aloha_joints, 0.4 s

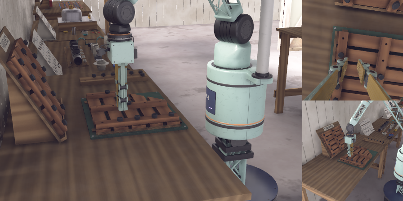R joints -30 34 114 0 31 29, 628 342 94, 1 1 -100, 0 -100 -1, 35. Torso joints 65. Base. Camera 857 1799 613, -22 -92 -33, -97 23 -1
[-0.517, 0.589, 1.996, 0.006, 0.546, 0.512, 0.20, 0.065, 0.000, 0.000, 0.000]

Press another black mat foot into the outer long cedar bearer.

[-0.408, 0.523, 2.155, 0.002, 0.460, 0.407, 0.20, 0.065, 0.000, 0.000, 0.000]
